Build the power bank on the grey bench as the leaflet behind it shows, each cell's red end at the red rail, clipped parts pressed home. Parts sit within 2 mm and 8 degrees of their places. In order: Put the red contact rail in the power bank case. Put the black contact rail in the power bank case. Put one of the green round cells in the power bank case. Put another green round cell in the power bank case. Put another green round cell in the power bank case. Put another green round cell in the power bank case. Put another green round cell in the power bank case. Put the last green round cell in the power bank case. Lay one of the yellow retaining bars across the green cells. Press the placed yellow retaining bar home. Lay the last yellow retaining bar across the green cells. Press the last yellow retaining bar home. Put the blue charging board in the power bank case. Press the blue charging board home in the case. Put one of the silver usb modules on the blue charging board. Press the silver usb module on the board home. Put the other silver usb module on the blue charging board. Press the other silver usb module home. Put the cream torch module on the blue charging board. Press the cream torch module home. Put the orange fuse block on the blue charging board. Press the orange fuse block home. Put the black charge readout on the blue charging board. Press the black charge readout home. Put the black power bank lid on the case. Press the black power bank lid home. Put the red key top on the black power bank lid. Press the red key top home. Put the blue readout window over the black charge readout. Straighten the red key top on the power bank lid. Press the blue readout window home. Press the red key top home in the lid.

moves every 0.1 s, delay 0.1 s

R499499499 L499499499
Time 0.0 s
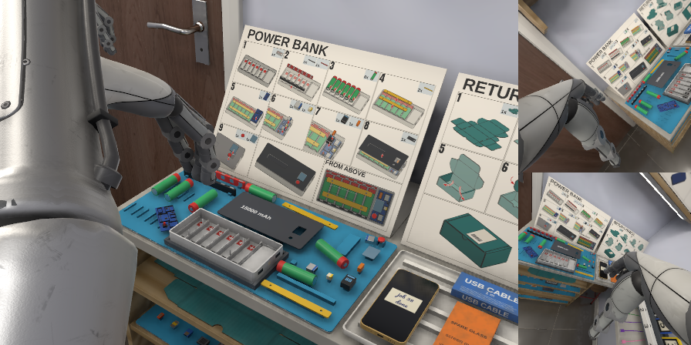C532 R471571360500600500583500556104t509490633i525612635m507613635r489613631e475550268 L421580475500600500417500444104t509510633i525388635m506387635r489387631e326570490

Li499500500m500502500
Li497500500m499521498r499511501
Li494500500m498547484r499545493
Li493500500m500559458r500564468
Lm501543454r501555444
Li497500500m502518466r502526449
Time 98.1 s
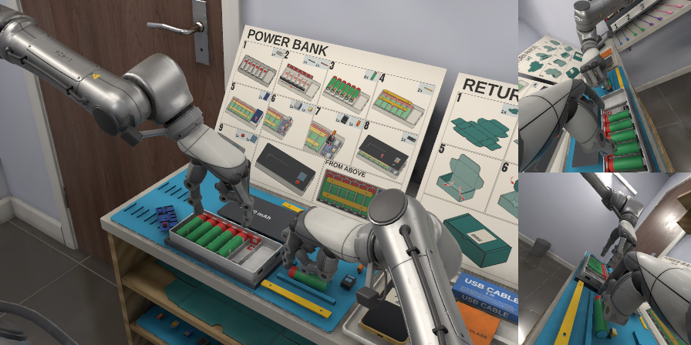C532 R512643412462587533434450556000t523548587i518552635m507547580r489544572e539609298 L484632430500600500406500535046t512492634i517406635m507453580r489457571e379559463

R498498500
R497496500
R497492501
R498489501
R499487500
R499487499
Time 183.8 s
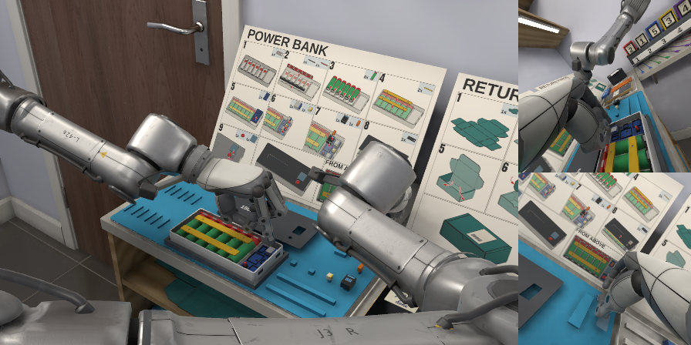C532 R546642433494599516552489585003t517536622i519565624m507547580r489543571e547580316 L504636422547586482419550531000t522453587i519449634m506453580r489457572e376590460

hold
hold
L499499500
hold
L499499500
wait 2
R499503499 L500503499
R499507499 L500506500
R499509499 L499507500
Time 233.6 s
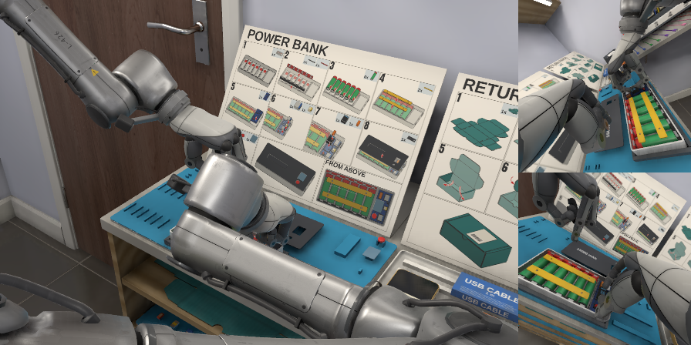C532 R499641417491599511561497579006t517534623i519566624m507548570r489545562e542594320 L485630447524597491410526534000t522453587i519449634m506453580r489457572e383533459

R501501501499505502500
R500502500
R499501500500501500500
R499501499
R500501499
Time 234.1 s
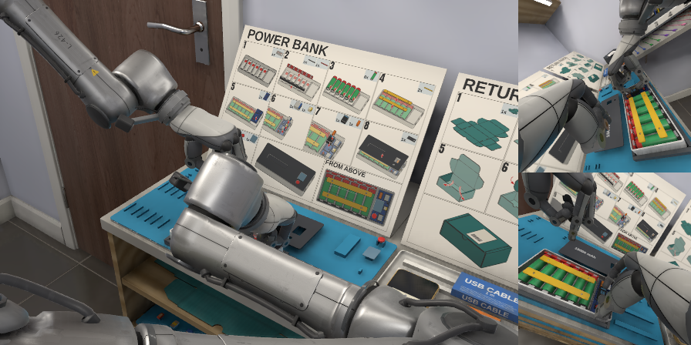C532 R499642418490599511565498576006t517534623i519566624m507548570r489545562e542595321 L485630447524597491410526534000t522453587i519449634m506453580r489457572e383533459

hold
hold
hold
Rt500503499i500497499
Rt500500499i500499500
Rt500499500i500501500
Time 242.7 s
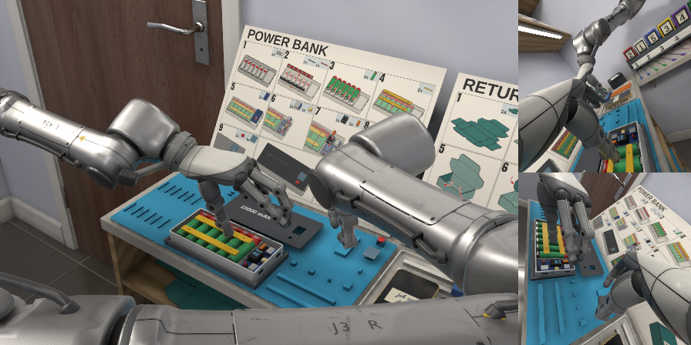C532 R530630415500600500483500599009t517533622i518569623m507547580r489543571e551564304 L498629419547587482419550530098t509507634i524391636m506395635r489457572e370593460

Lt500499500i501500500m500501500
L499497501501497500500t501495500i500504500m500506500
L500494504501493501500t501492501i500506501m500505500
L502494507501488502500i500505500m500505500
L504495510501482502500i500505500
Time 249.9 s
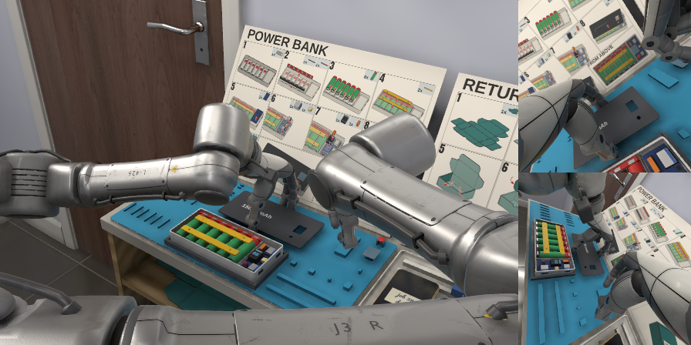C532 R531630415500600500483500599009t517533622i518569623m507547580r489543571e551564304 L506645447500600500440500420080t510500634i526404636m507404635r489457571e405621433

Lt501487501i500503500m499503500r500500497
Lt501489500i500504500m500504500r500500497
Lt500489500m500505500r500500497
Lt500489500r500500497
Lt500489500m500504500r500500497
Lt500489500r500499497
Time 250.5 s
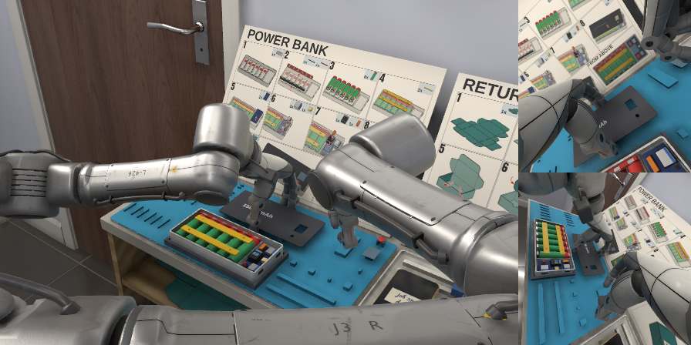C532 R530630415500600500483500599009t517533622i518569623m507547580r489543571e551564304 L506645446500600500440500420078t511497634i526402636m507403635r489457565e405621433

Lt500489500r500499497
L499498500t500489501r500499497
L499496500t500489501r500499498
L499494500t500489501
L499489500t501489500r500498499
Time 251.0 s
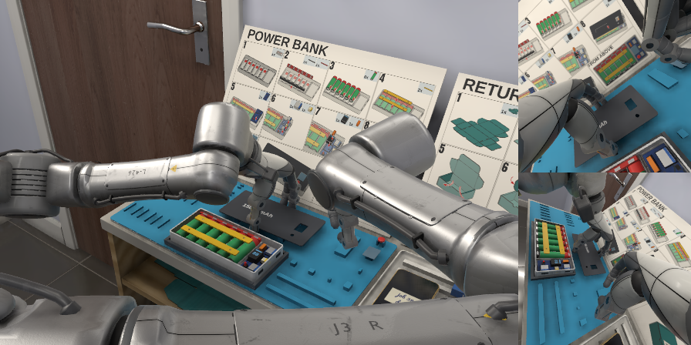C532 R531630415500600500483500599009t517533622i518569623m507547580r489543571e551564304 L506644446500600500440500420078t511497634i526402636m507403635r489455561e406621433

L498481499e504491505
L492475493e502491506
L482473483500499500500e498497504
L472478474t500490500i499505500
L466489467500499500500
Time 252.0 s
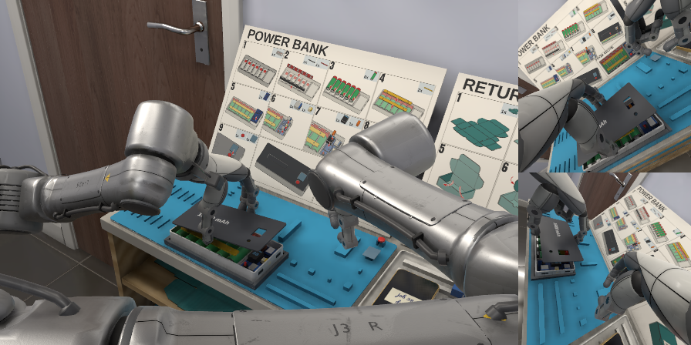C532 R530630415500600500483500599009t517533622i518569623m507547580r489543571e551564304 L487635428501600500442501419078t511496634i525402636m507402635r489453560e398628431

Lt500490500
Lt500490500
Lt500490500
Lt500490500
L499499499501500502500t500490501
L499500499503501504500t500490501
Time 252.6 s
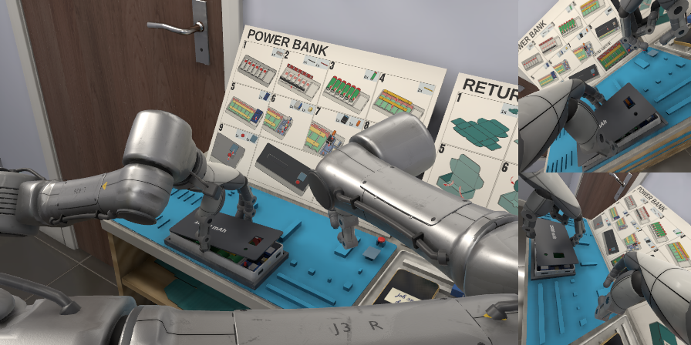C532 R530630415500600500483500599009t517533622i518569623m507547580r489543571e551564304 L486638427500600500442500419078t511496634i525402636m507402635r489453560e397629431

L500500499504501506500t500490500
L501500499504502506500t500490500
L500500499503501505500t500490500
L499501500t500490500
L499501500t500490500
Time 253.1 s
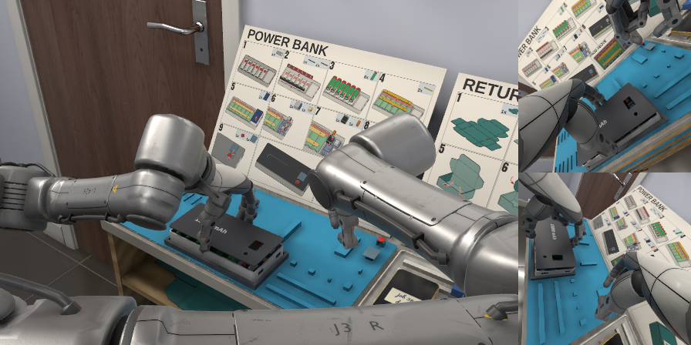C532 R531630415500600500484500599009t517533622i518569623m507547580r489543571e551564304 L486638426491599506440499420078t511496634i525402636m507402635r489453560e401626431

L498501500t500490500
L498501500t500490500
Lt500490500
Lt500490500
Lt500490500
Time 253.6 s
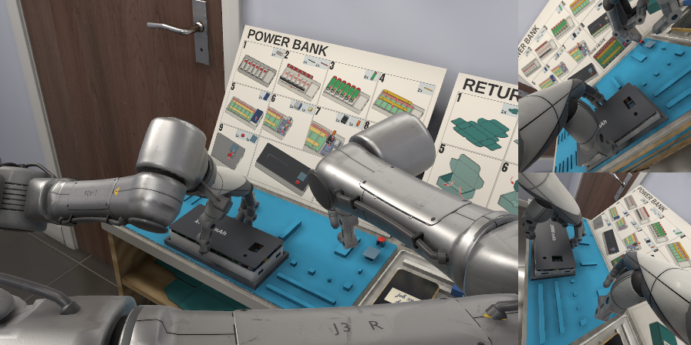C532 R531630415500600500483500599009t517533622i518569623m507547580r489543571e551564304 L486639427490599506440499420078t511496634i525402635m507402635r489453560e401626431

Lt500490500
Lt500490500
L499500499t500490500
L499501499t500490501
L499502500t500490501
Lt500490501
Lt500490500
L498500499t500490500
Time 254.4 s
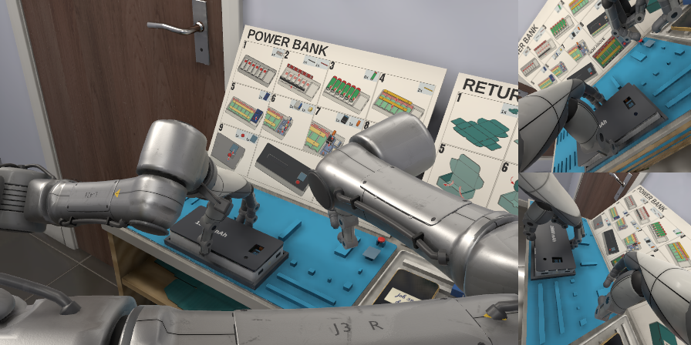C532 R531630415500600500483500599009t517533622i518569623m507547580r489543571e551564304 L487640427490599506440499420078t511496634i525402635m507402635r489453560e401626431

Lt499490500
Lt499491500
Lt499491500m500506500
Lt499491500
Lt500495500i500503500m500503500
Lt500499500i500500501m500500499
Lt500501500i500499500m500499500
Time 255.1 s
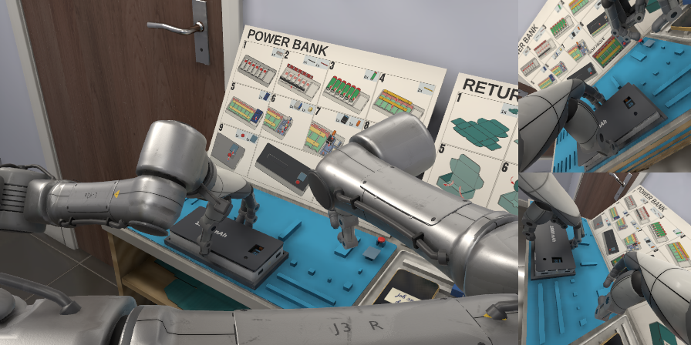C532 R531630415500600500483500599009t517533622i518569623m507547580r489543571e551564304 L486640426490599506440499420078t511496634i525401635m507401635r489453560e401627431

L499499500m500499500
Lt500501500i500499499m500499500
Lt500501500i500499500m500499500
Lt499503500i500497500m500497500
Lm500498500
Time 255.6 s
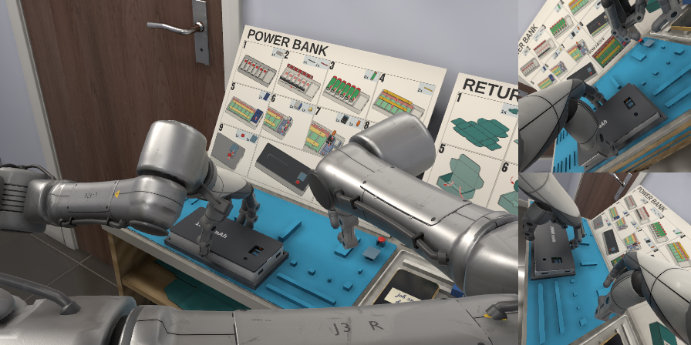C532 R531630415500600500483500599009t517533622i518569623m507547580r489543571e551564304 L486640426490599506440499420082t511498634i525399635m507399635r489453560e401627431

Li500499500r500501503
Lr500501506
Lr500501506
Lr500501506
Lr500502505
L499498500r500502504
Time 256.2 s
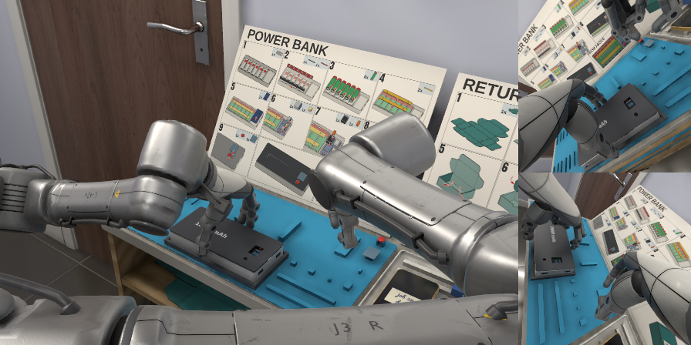C532 R531630415500600500483500599009t517533622i518569623m507547580r489543571e551564304 L486640426490599506440499420087t510500634i525397635m507398635r489455566e401627431

L499496500
L498493500
L498491499
L499489499
L499490500
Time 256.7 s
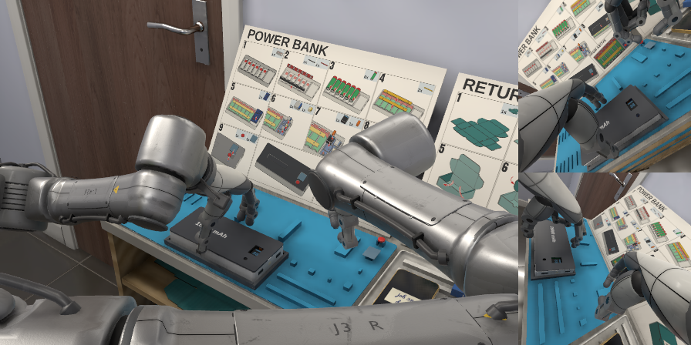C532 R530630415500600500483500599009t517533622i518569623m507547580r489543571e551564304 L486638426490599506440499420087t510500634i525397635m507398635r489457571e401626431

L499494500
hold
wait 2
Lt501491502i501491498m500496500r500500502
Lt507457502i502477492m500482499r500501517
Lt513426490i502463483m499459492r496473551
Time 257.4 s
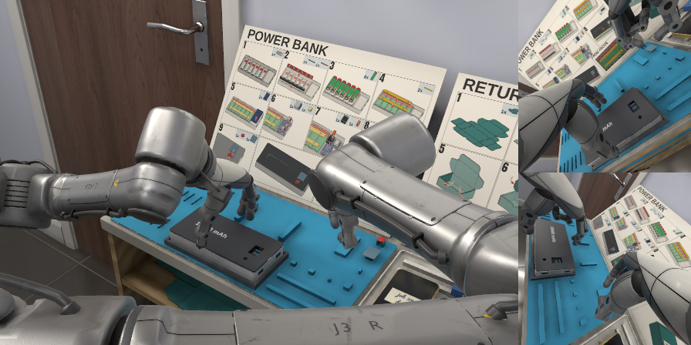C532 R530630415500600500483500599009t517533622i518569623m507547580r489543571e551564304 L486635426490599506440499420087t510500634i525397635m507398635r489457571e402625431

Lt518408466i503458472m498449481r493418551
Lt514435468i501473479r492394520
Li501486487m499482487r495412483
Li500495496m499492492r499468484
Lt500500499i497506507m499503503r500494494
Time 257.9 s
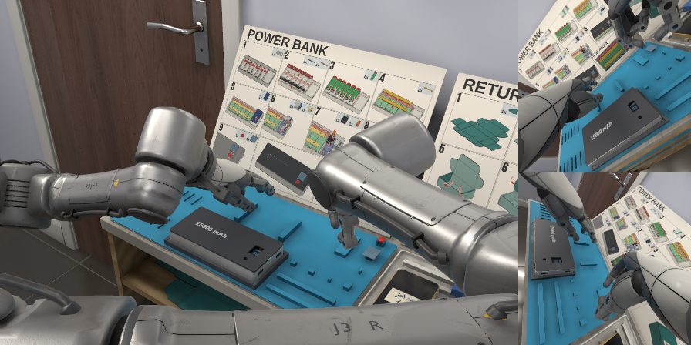C532 R531630415500600500483500599009t517533622i518569623m507547580r489543571e551564304 L486635426490599506440499420040t529401607i529348607m505341617r481356617e402625431

Lt498511499i490538527m499544521r501525515
Lt496530494i489574532m500596507r504577511
Lt494546485i493585520m502602467r507601474
Lt495540486i499566503m503566446r507578450
Lt497523486i502536496m502522458r504531453
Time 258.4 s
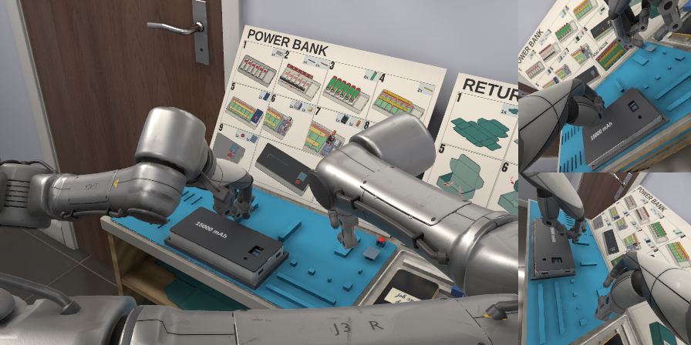C532 R531630415500600500483500599009t517533622i518569623m507547580r489543571e551564304 L486635426490599506440499420000t525426602i517410639m504431622r485426623e402625431

Lt499508493
Lt500502496i501507498r500501493
R499499500t500502500i500499500 L499498500501501499500t500501498i500502500r500499495
R503498503500496500500t500501500 L498494500502502497500t500501498r500499496
R508497507500491501500t500504499i500497499m500500499r500500499 L497491499504504495500t500501498
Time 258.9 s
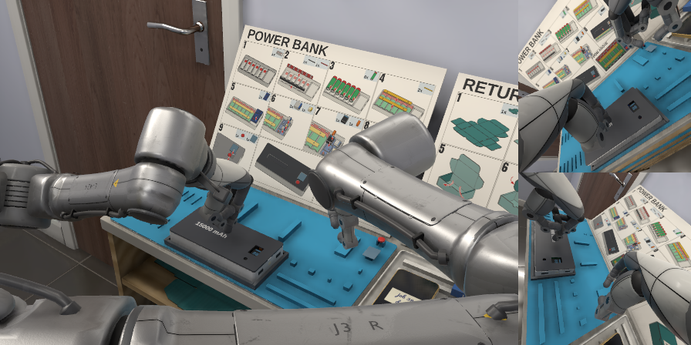C532 R531630415500600500484500599008t517533622i518568623m507547580r489543571e551564304 L487635426491599507440500420000t522452590i519448635m506453581r489457574e402625432

R515496511500485502500t500501500i500499500m500500501r500500501 L495492499508506491500t500501498
R520496514500480503500 L494495499511508486500t500500498i500501500e473502513
R525497519500476504500t500503499i500497499m500500499r500500499 L493498499512510482500
R527499522500472504500t500501500i500499500m500501500r500501500 L493500499512512481500i500501500
R525504521500472504500r500500499 L493502500510510483500
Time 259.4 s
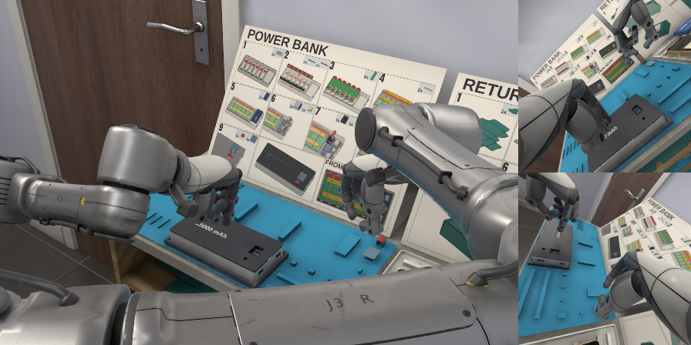C532 R540629422495600500455498589005t517535622i518567623m507547580r489543571e549564315 L486632427513597523433525430000t522452587i519448635m506453580r489456571e391626436

R523508519500474504500m500500501r500500501 L494503499508508486500
R518516514499480503500i500499500 L496505499505506490500
R511522508499487502500t500504499i500496499m500500499r500500499 L497507499503504493500
R505522503499493500500t500505499i501495498m500500496r500500497 L497505499502503496500
R501516499t500500501i500499500m500500501r500500501
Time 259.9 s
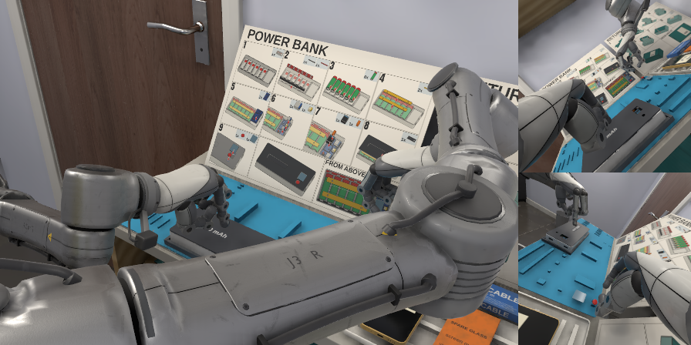C532 R551636431487599497423492564003t517537622i518566623m507547580r489544571e537574344 L485634427537587532433549444000t523452587i519448634m506453580r489456571e376630438

R499508498t500498501r500500501 L499499499500500499500
Rm500500502r500500502
Rm500500501
R498499499t500499500
hold
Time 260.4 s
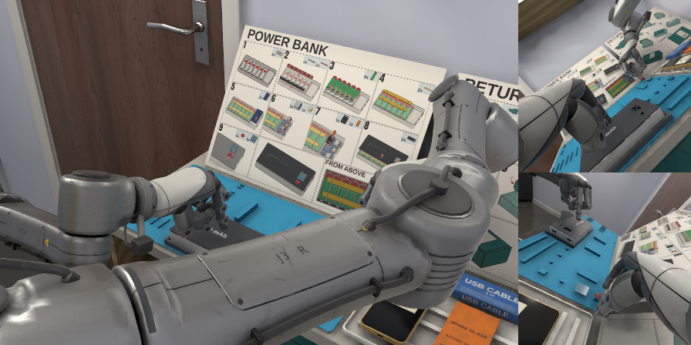C532 R552640431488599496422493562002t517537622i519565623m507547580r489544571e535577347 L484634427539586532433550445000t523452587i519448634m506453580r489456571e374631437

hold
hold
R498498498
hold
hold
R498503498 L500503500
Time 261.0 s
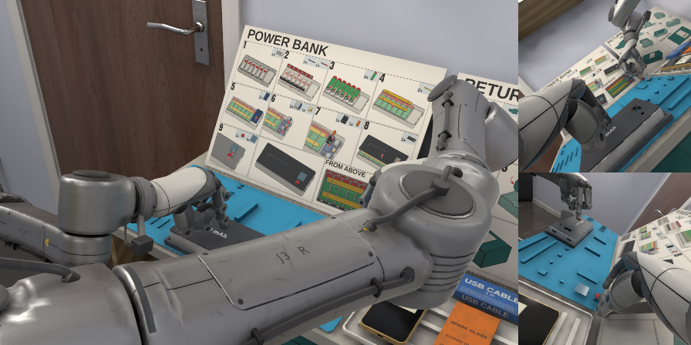C532 R552640431489599496422494562003t517537622i519565623m507546580r489544571e535577347 L484634427539587532433550445000t523452587i519448634m506453580r489456571e374631437

R498508498 L500507500
R498509499 L500507500
R498506499 L499506500e498499501
R498504499 L499504499
R498503498 L499502499
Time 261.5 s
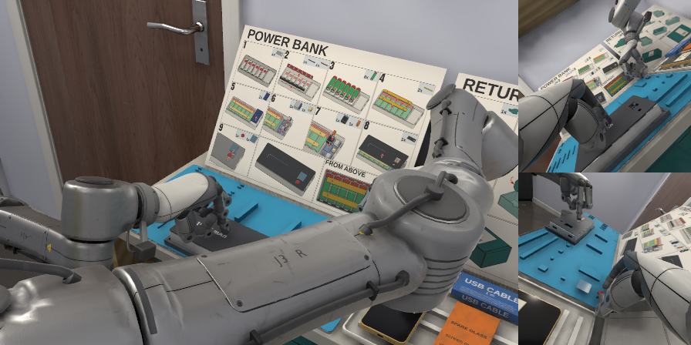C532 R552644431488599496422494562003t517537622i519565623m507546580r489544571e534579348 L485637427539587532433550445000t523452587i519448634m506453580r489456571e373631437

hold
hold
R498499499
hold
hold
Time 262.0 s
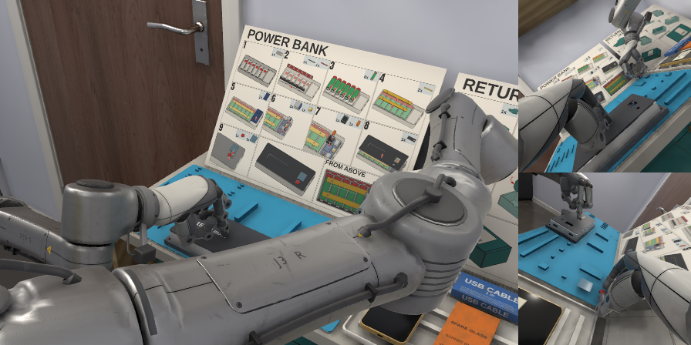C532 R552645431489599496422494562003t517537622i519565623m507546580r489544571e534579348 L485638427539587532433550445000t523452587i519448634m506453580r489456571e373631437

hold
Rt500504500i500497500 L499501500
Rt501505500i501496500 L498503499
Rt501505500i501496500 L498504499
Rt501505500i501495500 L498506499
Rt501505500i500496500 L498510499
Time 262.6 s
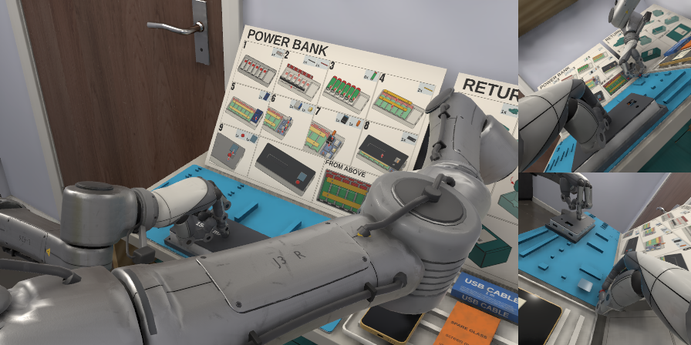C532 R552645431489599496422494562000t518541623i519562624m507546580r489544571e534579348 L484639427539586532433550445000t523452587i518447635m506453580r489456571e372632436

R499499499t500503499i500498499m500500499r500500499 L498513499
Rt500505497i500496497m500500497r500500497 L499514500i501504499
R499500500499500500500m500500496 L500513501i501506498
Rt501507497i501493497r500500497 L501510502
Rt501507498m500500497r500500497 L501506502i501507498
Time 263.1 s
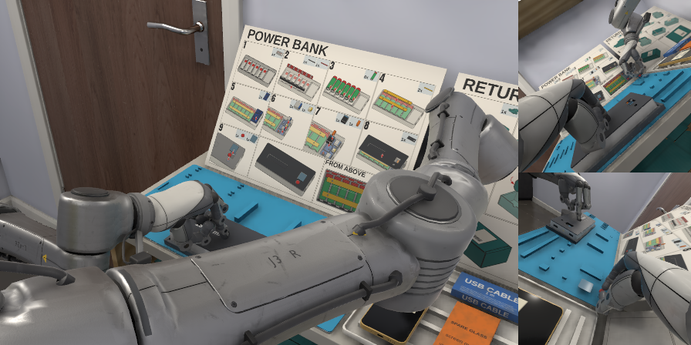C532 R551645430489599495422494562000t518542623i519562624m507547577r489544569e533579349 L484640426540585533434552446000t523452587i518443636m506453580r489456571e371633435

Rt501507498m500500497r500500497 L502500503i502509497
Rm500500497r500500497 L502493503i501506498e506493506
Rt501508497m500500497r500501497 L501489501i501507497
Rt501508497m500500497 L500487500i500503499
L499491499i500499500
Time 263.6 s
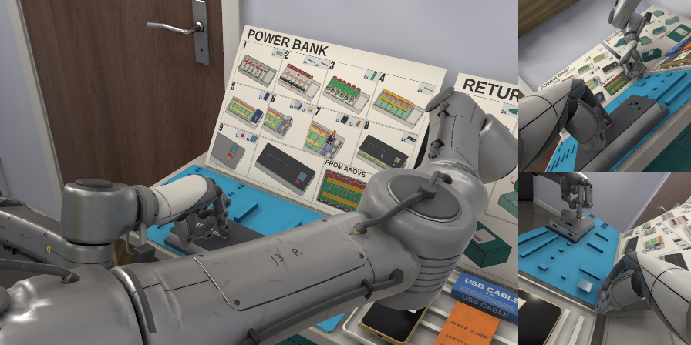C532 R552645431488599495422494562000t518541623i519561624m507547573r489544564e533579349 L485637427539586532433550445000t523452587i519451633m506453580r489456571e373631437

Rt500508497i501493497m500501498r500501498
Li499497501
Li500500501
L499499500500501500500
L497498501499504501500i500499500
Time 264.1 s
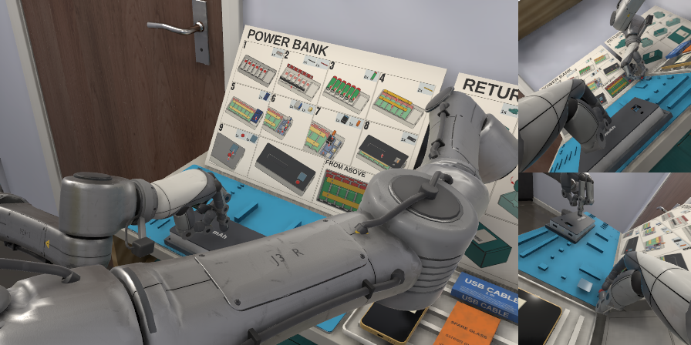C532 R552645431489599495422494562000t518542623i519561624m507548570r489545562e533579349 L484635427539587532433550445000t523452587i519449634m506453580r489456571e374631437

R498498498 L493496502498508503500
R498496498 L489494504496513506500i500498501
R498493499 L486492505495517507500
R495487498t500507498 L484491505495519508500e472460530
R490482496 L483491505496521509500e473453530
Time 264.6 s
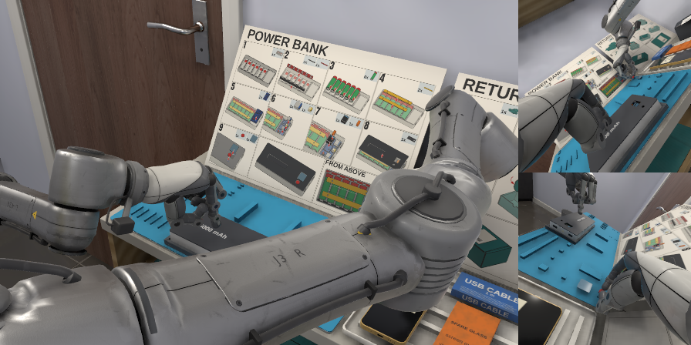C532 R552644431488599495422494562000t518542623i519562625m507548570r489545562e534579348 L481634428537591521420542456000t522452587i519450634m506453580r489456571e366623445

R480481492e515491478 L485491505496519509500i499499500
R468484489t500507497e517492470 L488492504497516508500
R459488486e516494469 L491493502498512506500
R453491485t500507497e513495472 L493495501498507503500
R451494484t500507497 L496497501499503501500
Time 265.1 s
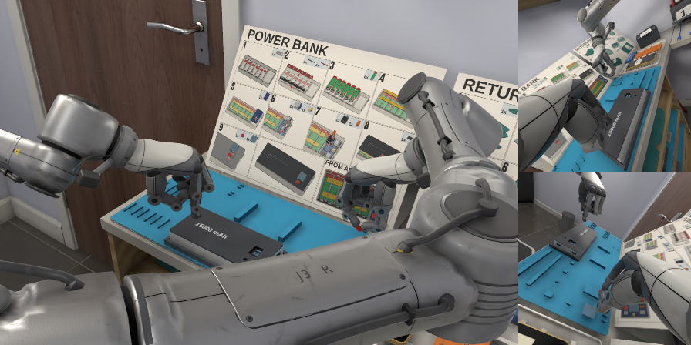C532 R539636427490599495422495562000t518542623i519561625m507548570r489545562e543574334 L473630430527596506406528482000t522452587i519450634m506453580r489456571e355601457

R451496484t500507497
R451498485t500507497i502492496
R452499485t500507497e503498491
R453501485t500507497e502498494
R456502486t500507497e502498494
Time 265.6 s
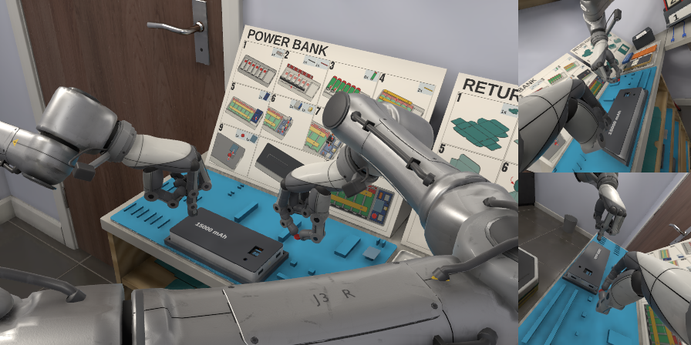C532 R513634419490599495422495562000t518542623i519561625m507548570r489545562e547571322 L473630430526596504405526484000t522452587i519450634m506453580r489456571e354599458

R462504488t500507497e501501497
R470505491t500507497e500503499
R481507494t500507497e499504502
R490508496t500507497
R496505498t500507497
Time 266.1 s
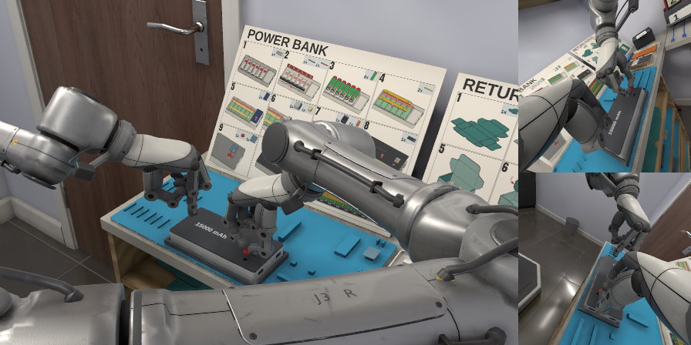C532 R496637414489599495422495562000t518542623i520561625m507548570r489545562e547571321 L473630430526596504405527484000t522452587i519451634m506453580r489456571e354599458

Rt500507497
R499500499t500507497
Rt500507497
Rt500507497
Rt500507497
R500499500t500507497
R501500500t500507497
Rt500507497
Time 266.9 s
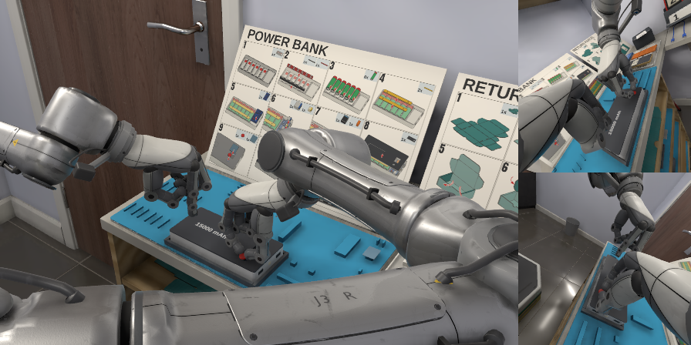C532 R495639413489599495422494562000t518542623i520561625m507548570r489545562e547572321 L473630430526596504405526484000t522452587i519451634m506453580r489456571e354599458

Rt500507497
Rt500507497
Rt500507497
R499496500t500503499i500496498
R499490500t500500501i500499500
R499486499499500500500t500499500i500501500
R499487499496500499500
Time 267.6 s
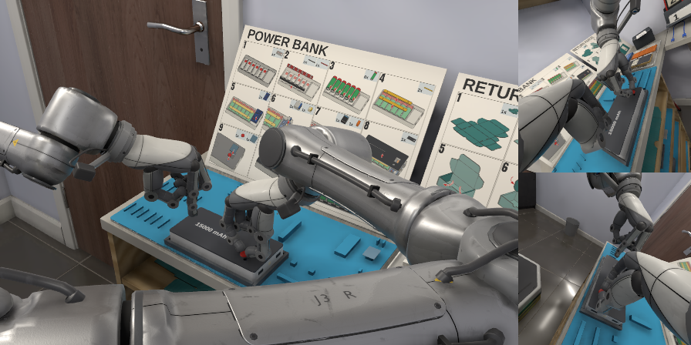C532 R495637414489599495422494562000t518542623i519561625m507548570r489545562e547571321 L473630430526596504405526484000t522452587i519451634m506453580r489456571e354599458

R499492499495500499500t500498499i500502500
R498498500496500499500t499495499i499504499m500499504r500499504
R498500500497500499500m500500506r500499506
Ri499502500m499500507r500499506
Rt500499500m499500506r500499505
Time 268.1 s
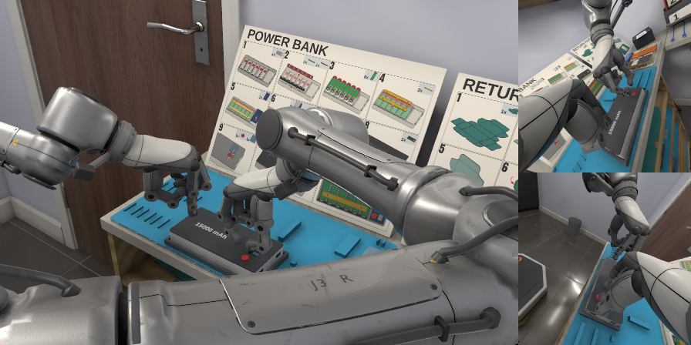C532 R494634413490599488422500562002t517537622i519565624m507547573r489544565e547568324 L473630430526596504405526484000t522452587i519451634m506453580r489456571e354599458

Ri500499500m500500502r500499504
Rm500500502
R499500499502500500500m500500502
R499500499504500501500
R499500498505500501500
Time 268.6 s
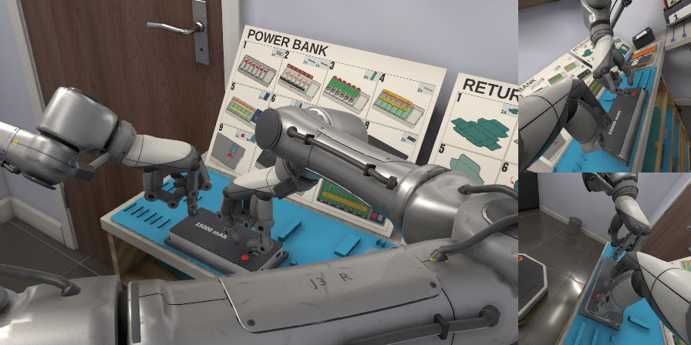C532 R494634413490599489422499562003t517536622i518565624m507547579r489543571e547568324 L473630430526596504405526484000t522452587i519451634m506453580r489456571e354599458

R499501499505500501500
R499501499504500501500
hold
hold
R500503500
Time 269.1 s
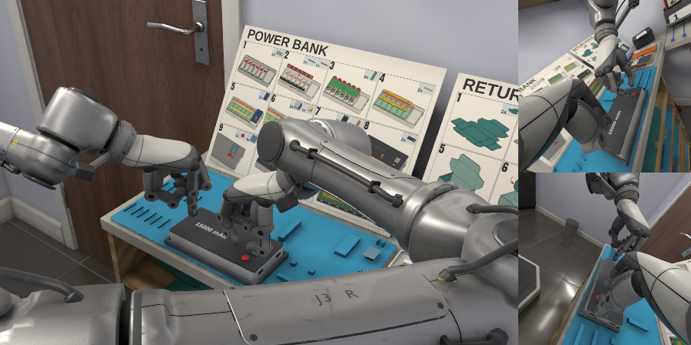C532 R494635413489599496422494562003t517536622i519565624m507547580r489543571e548570320 L473630430526596504405526484000t522452587i519451634m506453580r489456571e354599458

R500507500
R499509499
R499508499
R499506499
R499503499
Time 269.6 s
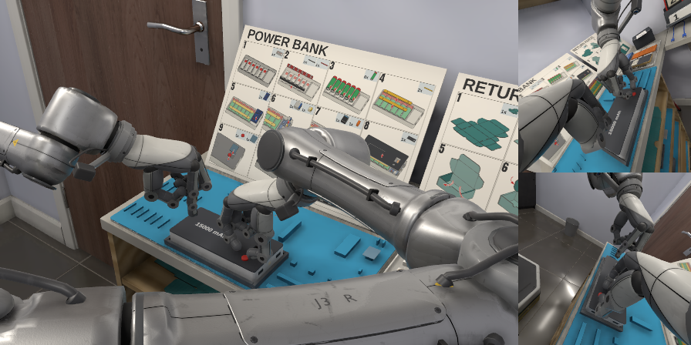C532 R494639414488599496422494562003t517536622i519565624m507547580r489543571e547572321 L473630430526596504405526484000t522452587i519451634m506453580r489456571e354599458

R499501499
hold
R500500500
hold
hold
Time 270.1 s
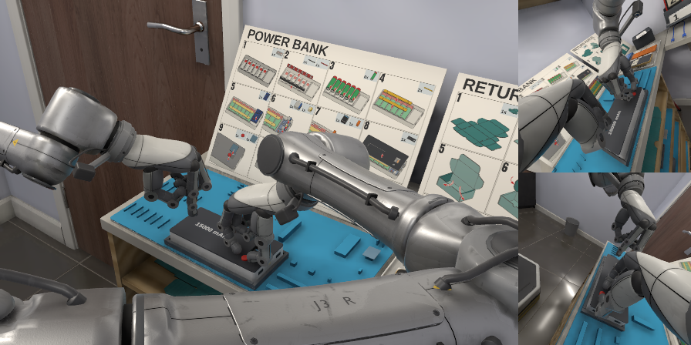C532 R494640414488599496422494562003t517536622i519565624m507547580r489543571e547573321 L473630430526596504405526484000t522452587i519451634m506453580r489456571e354599458

R499499499
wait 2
Rt501504500i501496500
Rt501505500i501495500
Rt501505500i501495500
Rt501505500i500494500
Rt501506500i500495500
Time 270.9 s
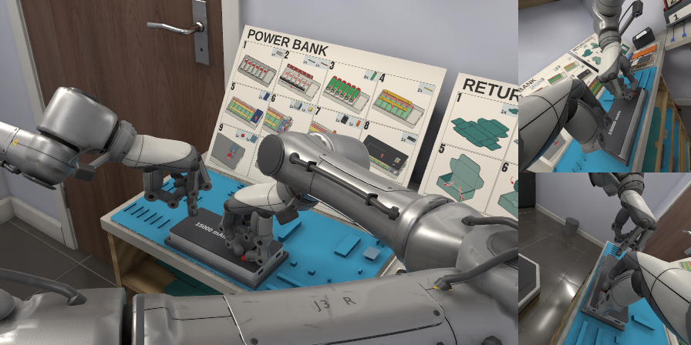C532 R494640414489599496422494562000t518540623i520561624m507547580r489543571e547573321 L473630430526596504405526484000t522452587i519451634m506453580r489456571e354599458

Ri500495500
Rt501505498i501497498m500500499
Rt501508497i501494497m500500497r500500497
Rt501509497m500500496
Rt501507498r500500497
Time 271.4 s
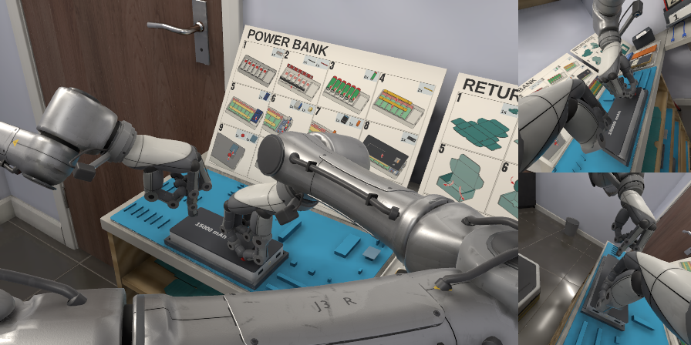C532 R494640414488599496422494562000t518544622i520556623m507547578r489543570e547573321 L473630430526596504405526484000t522452587i519451634m506453580r489456571e354599458

Rt501506498m500500497r500500497
Rt501504498i501497498m500500497r500500497
R499498499m500500497
R499497499m500501497r500501498
R500495499t500505498i500496498
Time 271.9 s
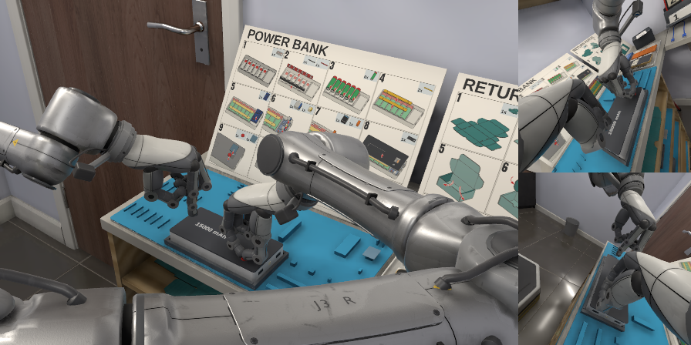C532 R494639414488599496422494562000t519544622i520556624m507547573r489543565e547573321 L473630430526596504405526484000t522452587i519451634m506453580r489456571e354599458

R500494499i500495498r500501499
R501493499t501506498m500500499r500501499
R501496499t501506498m500500499r500501498
R501502499t501506498m500500498
R500505499
